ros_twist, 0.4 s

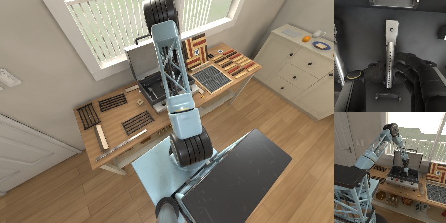R 636 -328 92, -1 0 -100, -5 -100 0, 30, tips 0 -28 176, 30 25 178, 0 25 178, -30 25 178. Base. Camera -5 162 954, 42 -32 -85, -60 -80 0

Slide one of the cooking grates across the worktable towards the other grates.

twist: {linear: {x: 0.002, y: 0.004, z: 0.150}, angular: {x: 0.00, y: 0.00, z: 0.00}}
gripper: {position: 0.032}
thumb: {thumb_x: 0.000, thumb_y: 0.000, thumb_z: 0.000}
index: {index_x: 0.000, index_y: 0.005, index_z: 0.000}
middle: {middle_x: 0.000, middle_y: 0.007, middle_z: 0.000}
ring: {ring_x: 0.000, ring_y: 0.005, ring_z: 0.000}
cmd_vel: {linear: {x: 0.000, y: 0.000}, angular: {z: 0.000}}
